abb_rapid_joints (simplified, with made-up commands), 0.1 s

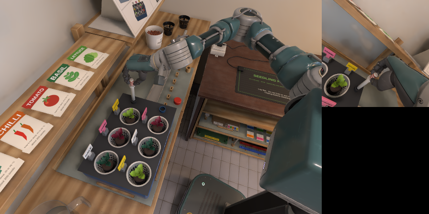R joints 88 45 -88 116 40 -68 69, 588 -51 231, 28 4 -96, 94 20 28, 8, tips 15 36 124, 24 59 125, 6 58 125, -10 43 56, -22 42 51. Torso joints 690. Base. Camera 277 320 731, 26 -53 -81, -87 -50 5
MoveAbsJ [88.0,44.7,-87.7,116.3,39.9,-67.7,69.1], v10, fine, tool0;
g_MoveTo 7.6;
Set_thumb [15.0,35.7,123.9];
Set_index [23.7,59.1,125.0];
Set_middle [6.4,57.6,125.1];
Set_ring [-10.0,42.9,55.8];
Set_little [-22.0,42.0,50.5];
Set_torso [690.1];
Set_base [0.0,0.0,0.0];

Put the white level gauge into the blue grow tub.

MoveAbsJ [87.6,44.6,-87.8,116.2,39.4,-67.6,69.3], v40, fine, tool0;
g_MoveTo 0.0;
Set_thumb [15.8,50.6,118.9];
Set_index [22.1,51.1,122.2];
Set_middle [5.9,50.6,121.7];
Set_ring [-10.1,43.1,55.7];
Set_little [-21.6,42.1,50.4];
Set_base [-0.2,0.1,0.0];
